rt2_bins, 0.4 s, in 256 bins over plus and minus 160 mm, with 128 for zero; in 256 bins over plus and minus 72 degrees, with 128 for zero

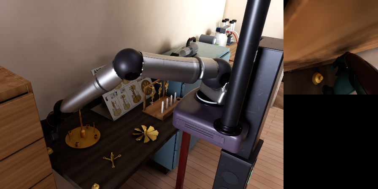R 609 440 55, 21 -21 -95, 71 71 0, 27, tips 14 17 124, 15 76 125, 6 43 74, -10 40 66, -21 39 60. Base. Camera -196 796 740, 53 -69 -49, -79 -62 2

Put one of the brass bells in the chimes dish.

0 130 127 128 145 144 110 183 128 128 128 128 128 128 128 128 128 128 128 128 128 128 128 128 128 128
